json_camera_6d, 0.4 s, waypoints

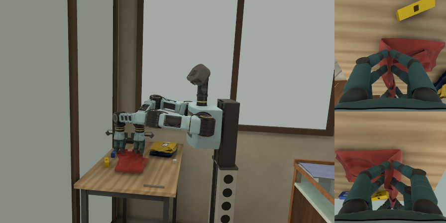R -176 256 1625, -4 98 20, -11 20 -97, 1, tips 18 -6 131, 19 11 130, -19 0 129, -19 -17 130. L -299 251 1635, -3 98 20, 11 -20 97, 0, tips 18 6 132, 19 -10 132, -19 -11 127, -19 7 126. Base. Camera 1450, 4 -99 -16
{"right": {"position": [-0.176, 0.256, 1.625], "rotation": [0.994, 0.058, -0.097, -0.107, 0.196, -0.975], "gripper": 0.001, "thumb": [0.018, -0.006, 0.131], "index": [0.019, 0.011, 0.130], "middle": [-0.019, 0.000, 0.129], "ring": [-0.019, -0.017, 0.130]}, "left": {"position": [-0.299, 0.251, 1.635], "rotation": [-0.994, -0.055, 0.097, 0.106, -0.197, 0.975], "gripper": 0.000, "thumb": [0.018, 0.006, 0.132], "index": [0.019, -0.010, 0.132], "middle": [-0.019, -0.011, 0.127], "ring": [-0.019, 0.007, 0.126]}, "base": [0.000, 0.000, 0.000]}

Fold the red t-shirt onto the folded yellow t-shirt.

{"right": {"position": [-0.173, 0.261, 1.598], "rotation": [0.993, 0.057, -0.099, -0.109, 0.204, -0.973], "gripper": 0.000, "thumb": [0.018, 0.018, 0.115], "index": [0.019, -0.025, 0.106], "middle": [-0.019, -0.030, 0.104], "ring": [-0.019, 0.016, 0.110]}, "left": {"position": [-0.297, 0.255, 1.603], "rotation": [-0.994, -0.055, 0.097, 0.106, -0.196, 0.975], "gripper": 0.000, "thumb": [0.018, -0.023, 0.113], "index": [0.019, 0.031, 0.103], "middle": [-0.019, 0.012, 0.114], "ring": [-0.019, -0.016, 0.112]}, "base": [0.003, -0.013, -0.025]}
